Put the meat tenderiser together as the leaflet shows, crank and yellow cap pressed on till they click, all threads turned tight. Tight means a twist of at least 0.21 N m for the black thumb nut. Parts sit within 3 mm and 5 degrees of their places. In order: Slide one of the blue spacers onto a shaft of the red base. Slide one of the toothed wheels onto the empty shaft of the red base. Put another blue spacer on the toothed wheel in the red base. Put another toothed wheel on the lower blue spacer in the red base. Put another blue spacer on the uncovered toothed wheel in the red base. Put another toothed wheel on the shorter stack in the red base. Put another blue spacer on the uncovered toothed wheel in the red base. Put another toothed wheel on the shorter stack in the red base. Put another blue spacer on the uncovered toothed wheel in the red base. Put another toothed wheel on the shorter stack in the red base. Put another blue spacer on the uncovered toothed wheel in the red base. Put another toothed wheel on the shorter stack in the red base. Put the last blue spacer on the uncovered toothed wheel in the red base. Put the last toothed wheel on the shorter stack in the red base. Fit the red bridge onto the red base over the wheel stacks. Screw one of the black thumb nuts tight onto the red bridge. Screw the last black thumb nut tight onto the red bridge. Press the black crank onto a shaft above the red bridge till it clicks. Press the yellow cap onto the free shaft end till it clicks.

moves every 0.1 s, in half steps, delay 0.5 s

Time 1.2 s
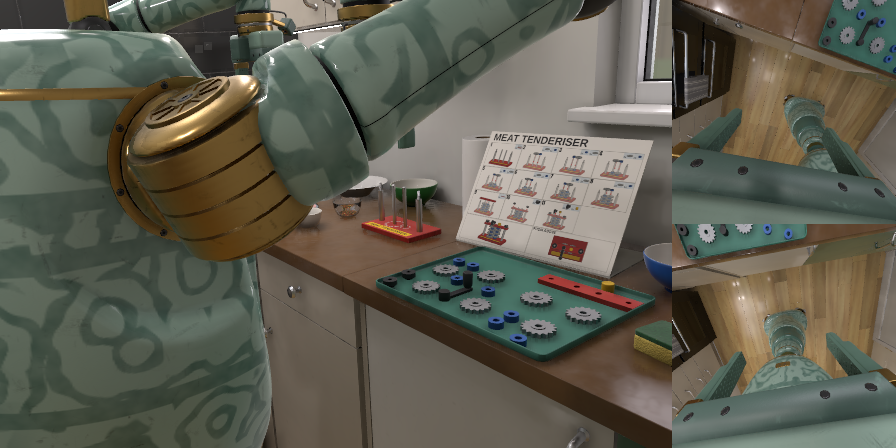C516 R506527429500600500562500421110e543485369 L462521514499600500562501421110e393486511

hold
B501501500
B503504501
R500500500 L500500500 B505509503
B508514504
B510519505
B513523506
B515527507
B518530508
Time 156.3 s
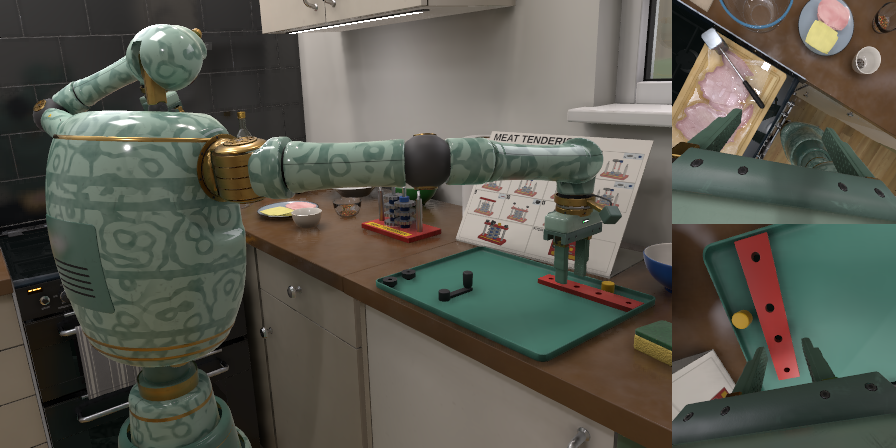C516 R601607499500600501416500445048e531544483 L385546640518596523578500437110e309524629

B501486500
hold
hold
hold
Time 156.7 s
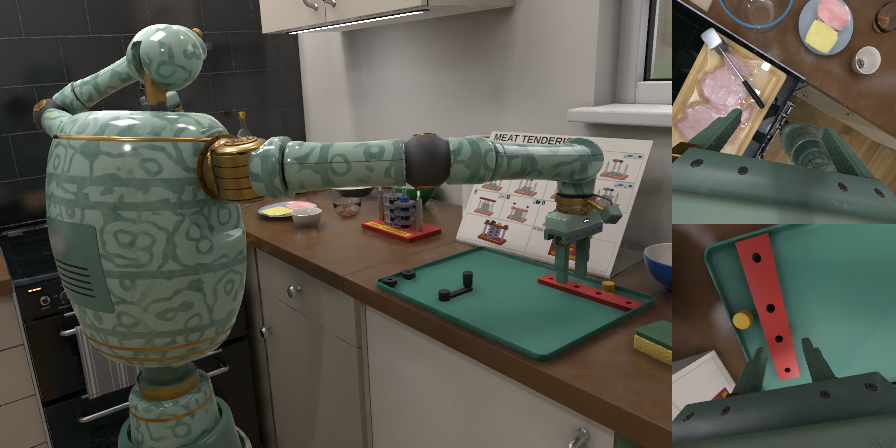C516 R601606499500600501416500445048e531544482 L385547639518596523578500437110e310524629

hold
hold
hold
hold
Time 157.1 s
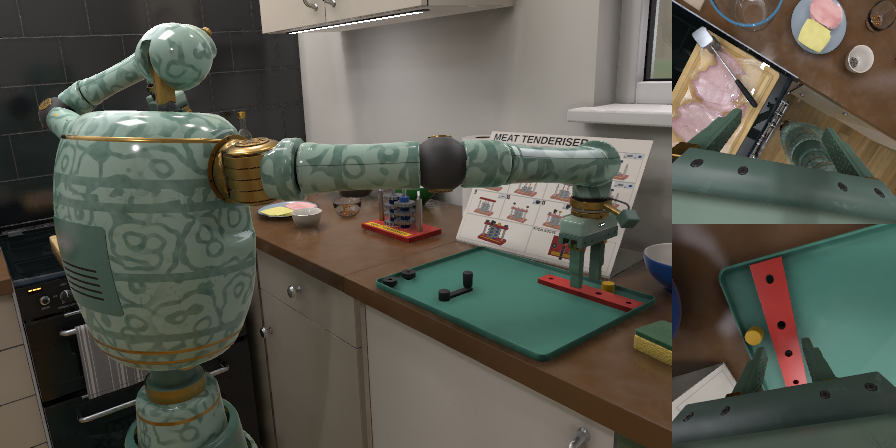C516 R606607496500600501416500445048e535544479 L390546636518596523578501437110e314524626

hold
hold
R500500500
R500506500
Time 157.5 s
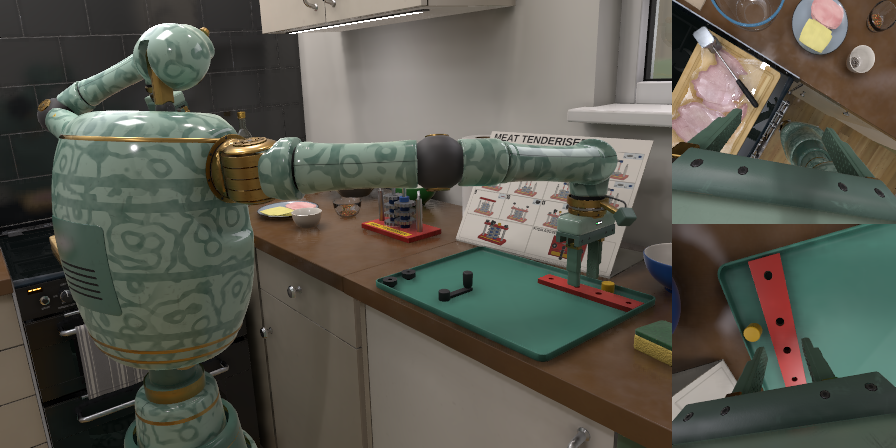C516 R606607496500600501416500445048e535544480 L390546636518596523578501437110e314524626

R498520498
R498530498
R500526500
R500514500
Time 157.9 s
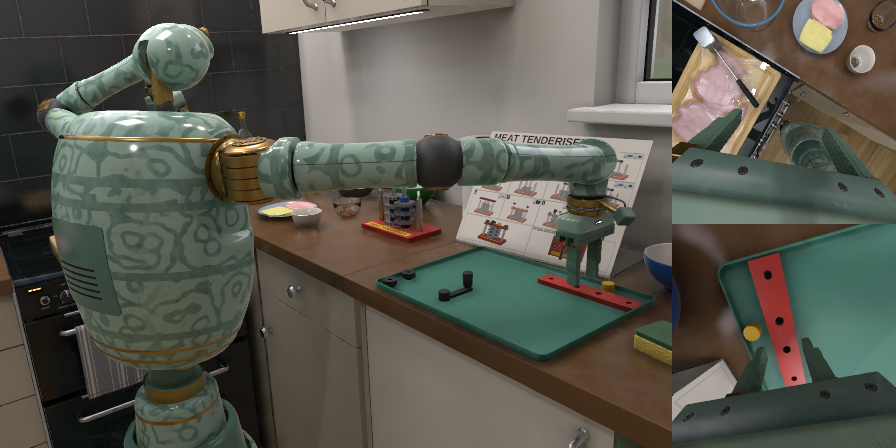C516 R605607496500600501416500445048e535544480 L389546636518596523578501437110e314524626

hold
hold
R498498500500500500482
hold
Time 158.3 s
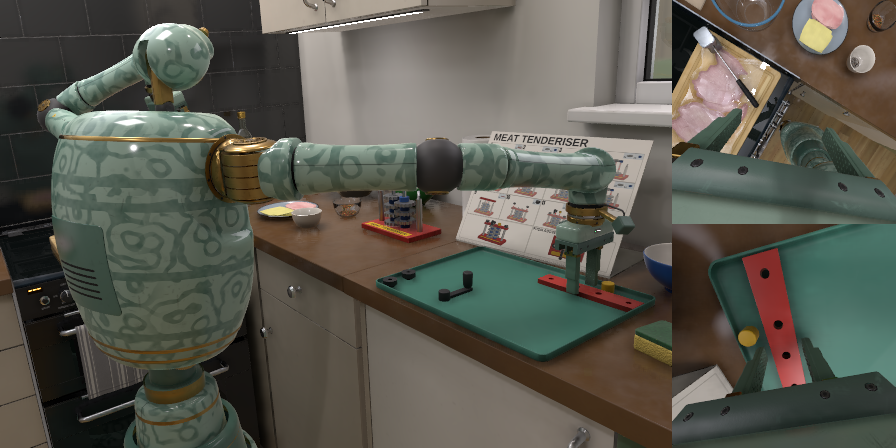C516 R605611496500600501416500445048e535546480 L389547636518596523578500437110e314524626

hold
R500500498
R500498498
R500472500500500500490
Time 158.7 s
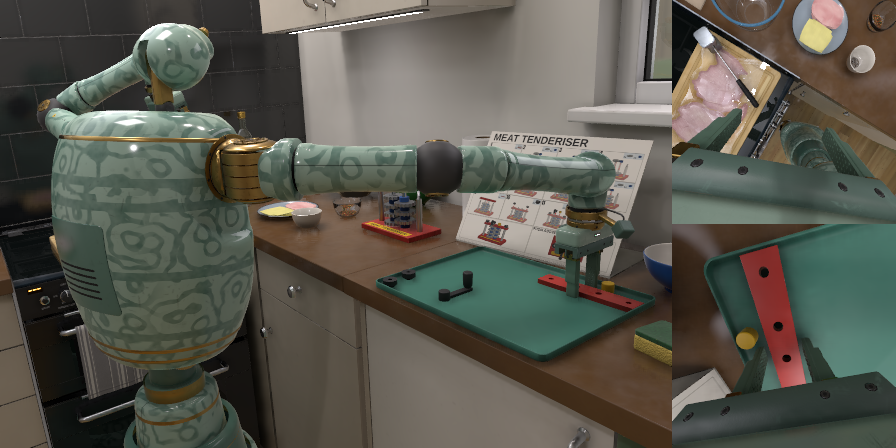C516 R605612496500600501416500445045e535547480 L389546636518596523578500437110e314524626

R500440500
R491414511
R481404526
R464424551
R449454577
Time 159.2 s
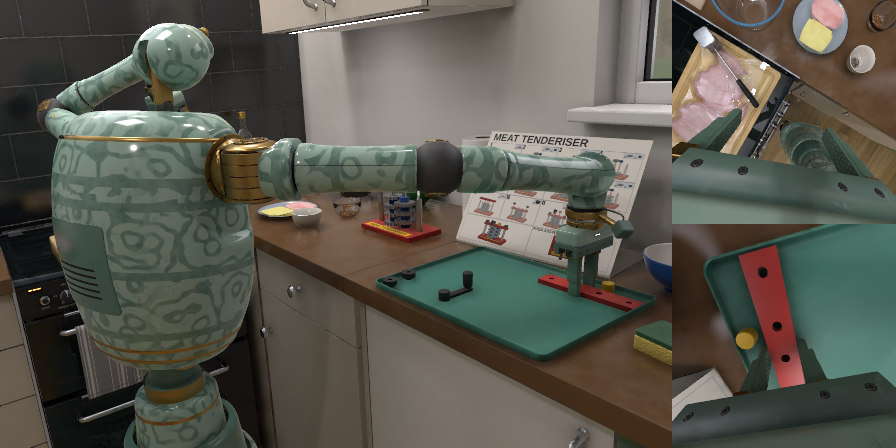C516 R605612496500600501417500445036e535547480 L389547636518596523578500437110e314524626

R440474590
R437478594
R435478594
R435478596
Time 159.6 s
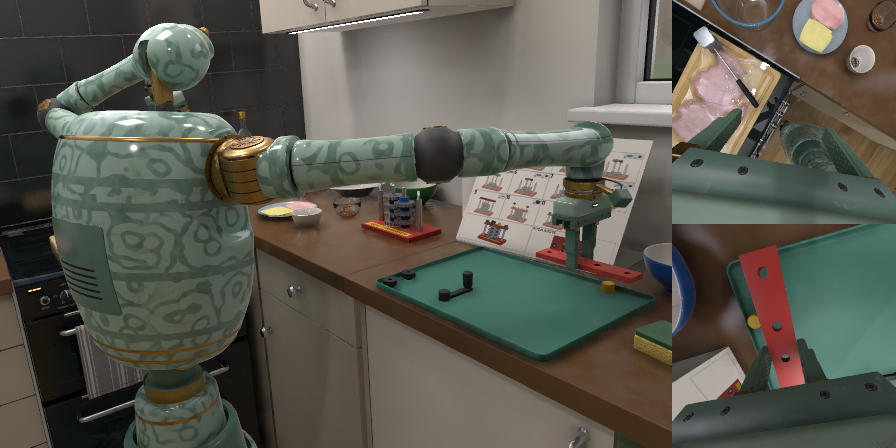C516 R603597499500600501416501445036e534539477 L389546636518596523578501437110e314524626

R437480596
R437480594
R437478594
R437478594
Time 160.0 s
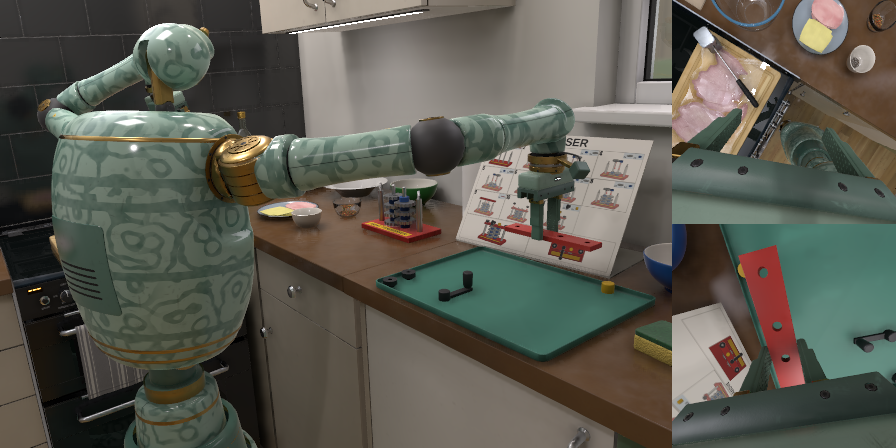C516 R592589516500600500416500445036e533536473 L389547636518596523578501437110e314524626

R437478594
R435478594
R436480592
R436480592e492478569
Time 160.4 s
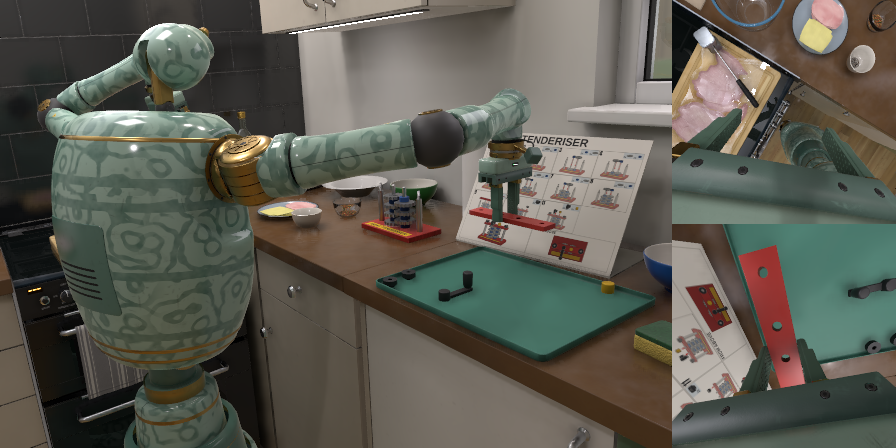C516 R578585536500600500416500445036e534534479 L389547636518596523578501437110e314524626

R438482592
R439486594502500500500
R437492594
R436494592
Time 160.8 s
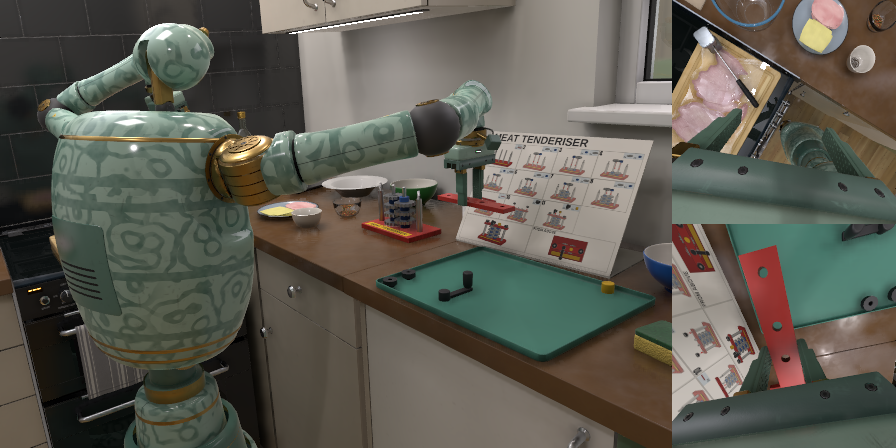C516 R565581557500600500416500445036e535531491 L389547636518596523578501437110e314524626

R437492594
R437492594
R436494592
R438494590
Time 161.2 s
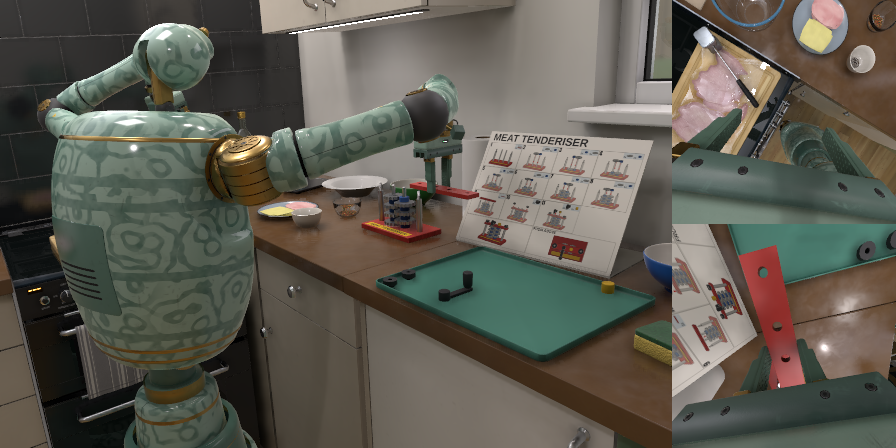C516 R551577577500600500417500445036e533527507 L389547636518596523578501437110e314524626

R448504575502500500500
R464516553
R483514526
R495504509
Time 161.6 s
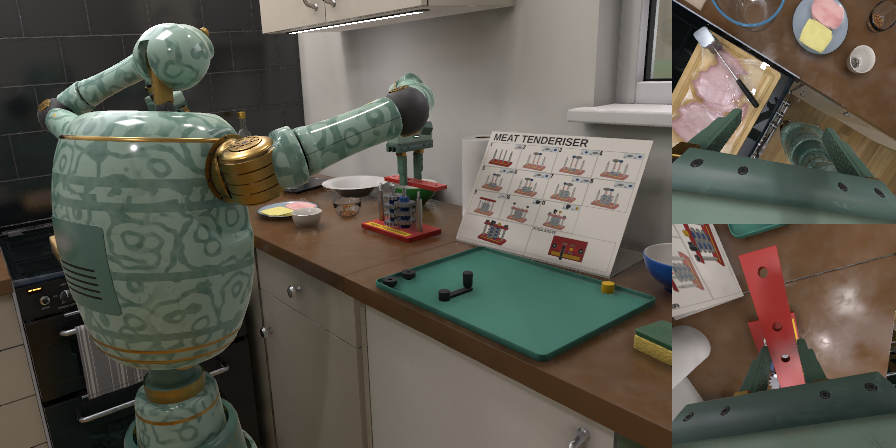C516 R538576597499600500416500445036e527526526 L389547636518596523578501437110e314524626

hold
hold
R519498508
R536500518
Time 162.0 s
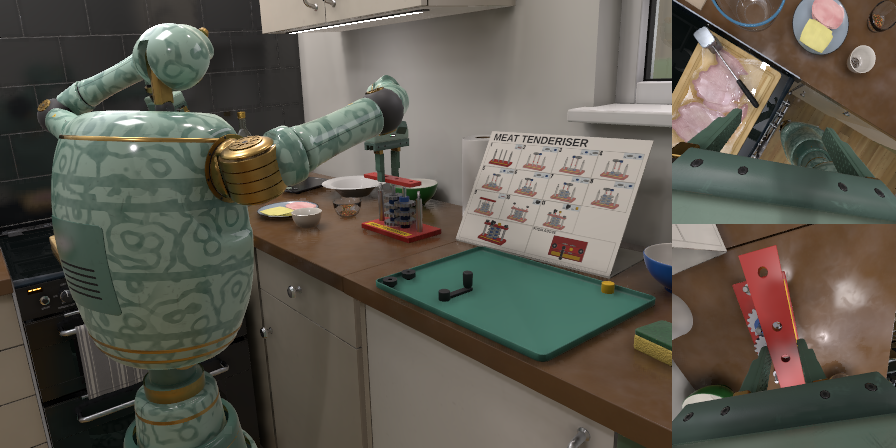C516 R526577614499600500416500445036e518528542 L389547637518596523578501437110e314524626

R532504516
R519508510
R508508503
R504510500
